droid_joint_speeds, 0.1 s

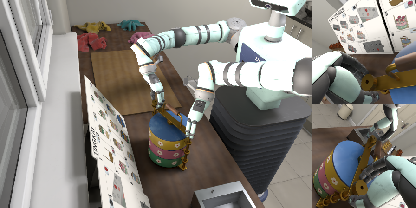R joints 93 21 -55 55 134 -94 -24, 550 69 215, -1 1 -100, -22 97 1, 35, tips 12 16 104, 17 63 106, 4 63 106. L joints 126 68 -114 122 112 -104 162, 475 245 214, 0 0 -100, -59 -81 0, 35, tips 12 -16 104, 17 -63 106, 3 -63 106. Torso joints 223. Base. Camera 777 778 796, -24 -75 -62, -96 26 5

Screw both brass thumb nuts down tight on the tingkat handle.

[0.00, -0.03, 0.00, -0.04, -0.01, 0.00, -0.02, 0.66, -0.001, 0.052, 0.000, 0.000, -0.069, -0.010, 0.000, -0.061, -0.010, -0.03, -0.02, 0.01, -0.06, -0.02, 0.02, -0.04, 0.66, -0.001, -0.067, 0.000, 0.000, 0.061, 0.000, 0.000, 0.061, 0.000, 0.000, 0.000, 0.000, 0.00]
